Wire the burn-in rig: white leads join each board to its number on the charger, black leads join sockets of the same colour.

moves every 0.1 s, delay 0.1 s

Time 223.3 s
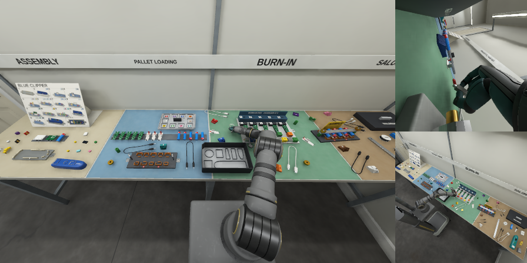C547 R560669410468569564415448513000t513530590i516545591m506538553e566602324 E500548

hold
hold
hold
hold
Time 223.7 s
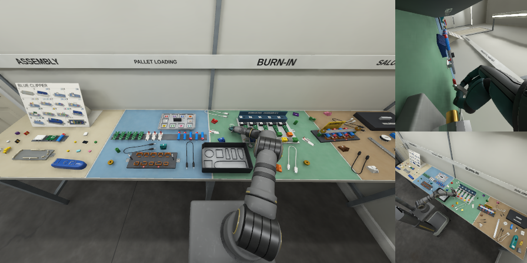C547 R560669410468569564415448513000t513530590i516545591m506538553e566602324 E500548

hold
Rt502508496i502492495
Rt499500500i500499500
Rt500499500i499501500
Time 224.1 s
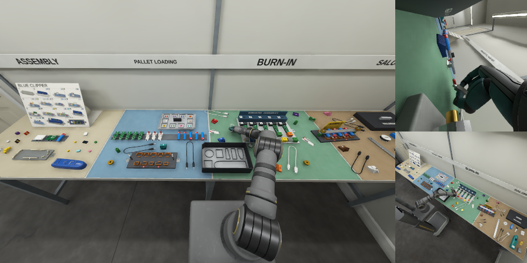C547 R560669410468569564415448513000t513530590i516545592m506538553e566602324 E500548

Rt500498500i499501500
Ri500502499
Rt501498499i500502499
Rt501492500i499511499m500499504
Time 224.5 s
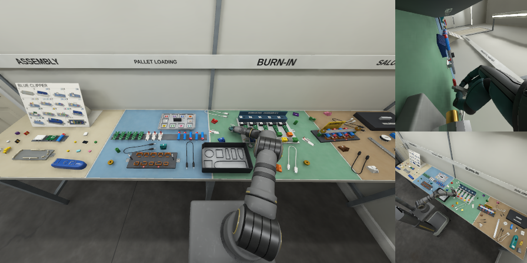C547 R560669410468569564415448513002t512527591i515547592m506538553e566602324 E500548

Rt501489501i499511500m500499506
Rt501493501i499508500m500499506
Rt501498500m500500505
Rt501502499m500500504
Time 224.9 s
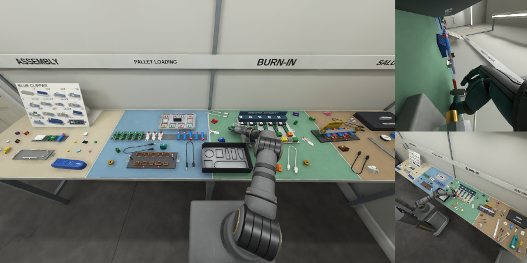C547 R560669410468569564415448513016t513518591i514558591m506536558e566602324 E500548

R500499500
R500498500t500501500
R500497500
R501494499
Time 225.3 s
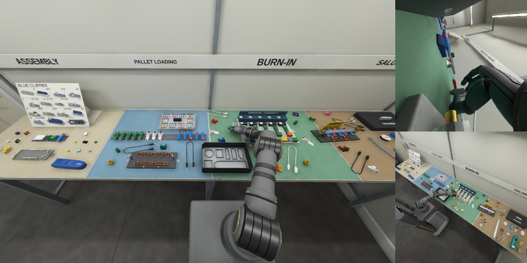C547 R560669410468569564415448513015t514520590i514559591m506536562e566602324 E500548

R501490498
R502483496
R503475494
R503469493
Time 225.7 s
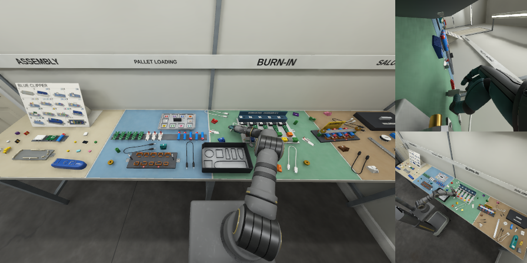C547 R560666409468569564415448513015t514520591i514559591m506536562e566599324 E500548

R504465493
R503471495
R502482497
hold
